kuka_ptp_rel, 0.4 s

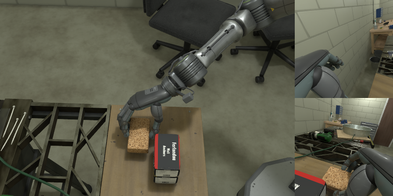R joints -11 44 102 15 -40 71, 536 -578 58, 43 23 -87, 69 -70 16, 58, tips 19 17 148, 25 93 149, 4 92 149, -15 91 145, -33 91 130. L joints 49 -11 114 -5 -108 27, 686 13 421, 20 -36 -91, -98 -10 -17, 114, tips 18 13 147, 25 -124 148, 5 -124 149, -15 -125 145, -33 -123 122. Torso joints 918. Camera 838 -229 870, -41 -43 -81, -73 68 1

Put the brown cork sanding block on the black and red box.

R: PTP_REL {A1 0.33, A2 7.08, A3 12.80, A4 1.42, A5 -11.90, A6 7.92}
R: GRIP(43.2)
L: PTP_REL {A1 0.01, A2 0.10, A3 -0.04, A4 0.12, A5 0.01, A6 0.07}
